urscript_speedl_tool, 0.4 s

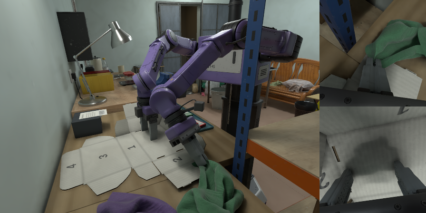R -63 325 613, -1 100 0, 46 0 -89, 81. L 100 310 399, 47 76 -44, -68 0 -73, 3. Base. Camera 340, -2 33 94, 100 6 0

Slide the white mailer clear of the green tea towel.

speedl(in_tool([0.000, 0.000, 0.000, 0.00, 0.00, 0.00]), a=5) # right
rq_move(37) # right
speedl(in_tool([0.032, 0.001, -0.021, 0.00, -0.19, 0.00]), a=5) # left
rq_move(241) # left
set_base([0.000, 0.000, 0.000])
